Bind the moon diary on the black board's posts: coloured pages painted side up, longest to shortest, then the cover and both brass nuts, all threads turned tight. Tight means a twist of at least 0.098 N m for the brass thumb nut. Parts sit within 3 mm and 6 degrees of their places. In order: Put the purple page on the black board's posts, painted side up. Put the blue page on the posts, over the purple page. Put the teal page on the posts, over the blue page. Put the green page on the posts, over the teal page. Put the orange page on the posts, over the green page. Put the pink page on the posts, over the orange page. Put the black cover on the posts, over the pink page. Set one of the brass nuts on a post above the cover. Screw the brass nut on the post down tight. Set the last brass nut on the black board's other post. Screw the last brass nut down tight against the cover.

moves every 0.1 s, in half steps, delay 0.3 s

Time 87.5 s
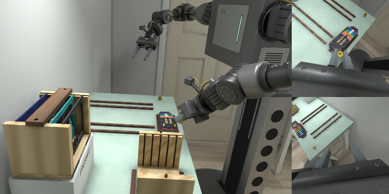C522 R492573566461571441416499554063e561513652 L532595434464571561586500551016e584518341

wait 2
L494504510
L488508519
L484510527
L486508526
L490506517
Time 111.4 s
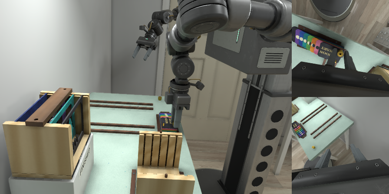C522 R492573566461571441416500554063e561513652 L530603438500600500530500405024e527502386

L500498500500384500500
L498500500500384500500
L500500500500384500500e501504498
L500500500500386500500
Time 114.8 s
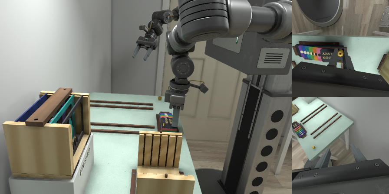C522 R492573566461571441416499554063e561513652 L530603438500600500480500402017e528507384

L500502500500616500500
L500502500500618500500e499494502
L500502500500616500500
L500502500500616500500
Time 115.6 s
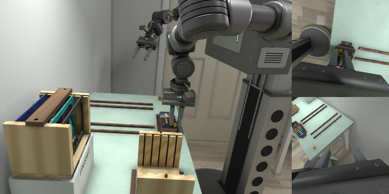C522 R492573566461571441416499554063e560513652 L530603438500600500403500524017e528506384

L500502500500616500500e499494502
L500502500500618500500
L500502500500616500500
L500502500500614500500
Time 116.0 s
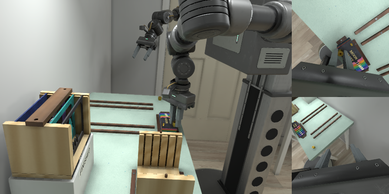C522 R492573566461571441416499554063e561513652 L530603438500600500453499588017e528505384

L500502500500614500500
L500502500500606500500e498494507
L500502500500596500500
L500502500500580500500
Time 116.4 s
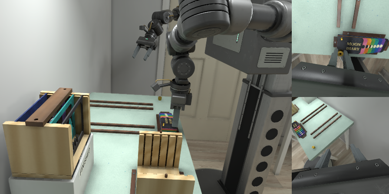C522 R492573566461571441416499554063e560513652 L530603438500600501535499594017e528505384

L500502500500566500500
L500502500500560500500
L500500500500560500500
L500502500500560500500
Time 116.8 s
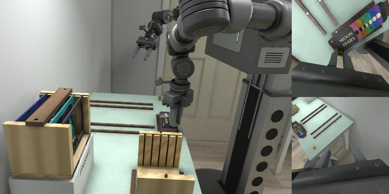C522 R492573566461571441416499554063e560513652 L530603438500600501582500557017e528504385

L500502500500560500500
L500502500500560500500
L500502500500558500500e498494507
L500502500500558500500
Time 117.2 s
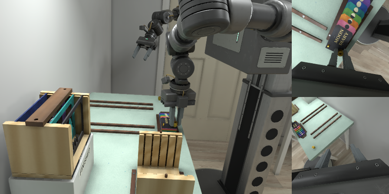C522 R492573566461571441416499554063e560513652 L530603438500600500599500516017e528504385

L500500500500560500500
L500502500500560500500
L500502500500558500500
L500502500500558500500
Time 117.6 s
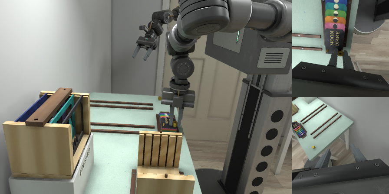C522 R492573566461571441416500554063e561513652 L530603438500600500596500473017e528503385

L500502500500558500500
L500500500500560500500
L500500500500560500500
L500502500500558500500e498496507
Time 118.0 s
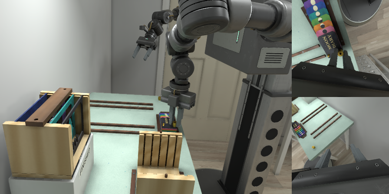C522 R492573566461570441416499554063e561513652 L530603438500600500576500435017e528503385

L502502500500560500500
L502502500500560500500
L500502500500556500500
L500500500500534500500
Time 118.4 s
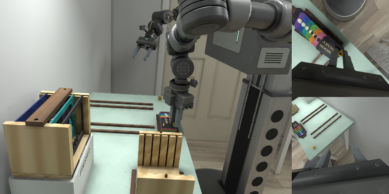C522 R492573566461571441416499554063e561513652 L530603438500600500541500409017e527502386

hold
hold
L500502500500500500510
L500502500500500500507
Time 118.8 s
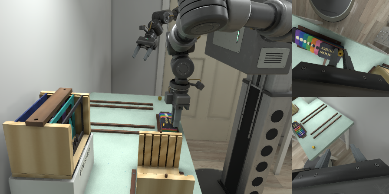C522 R492573566461571441416500554063e561513652 L530603438500600500516500401017e527503386

hold
hold
L500498500500492500500
L500498500500452500500
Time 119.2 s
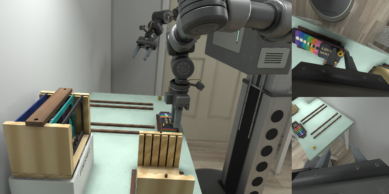C522 R492573566461571441416499554063e561513652 L530603438500600500516500401024e527503386

L500500500500408500500e500498500
L500500500500386500500
L500500500500382500500
L502500500500380500500
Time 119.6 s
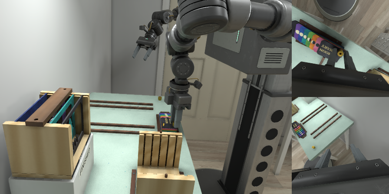C522 R492573566461571441416499554063e561513652 L530603438500600500548500412024e527503386

L500500500500380500500e501498496
L500500500500382500500
L500500500500380500500
L500500500500380500500
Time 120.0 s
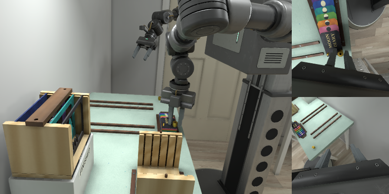C522 R492573566461571441416499554063e561513652 L530603438501600500598499480024e528503385

L500500500500380500500e500500500
L502500500498382500500
L502498500498382500500
L500500500500382500500
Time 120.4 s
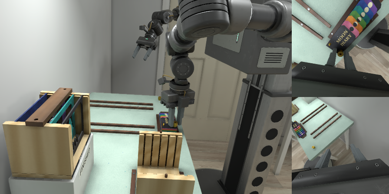C522 R492573566461571441416500554063e560513652 L530603438501600501578499563024e528504385

L500500498500382502500e501498498
L500500498500380502500
L500498500500380500500
L500500500500380500500
